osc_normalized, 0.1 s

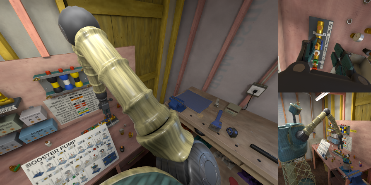R 710 -315 164, 0 0 -100, -97 25 0, 56. Base. Head -49 35. Camera 108 -67 821, 53 -62 -58, -76 -65 0

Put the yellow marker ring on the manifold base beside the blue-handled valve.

[-0.059, -0.167, -0.023, 0.002, -0.002, -0.184, 0.01, 0.000, 0.000, 0.000, 0.000, 0.000]
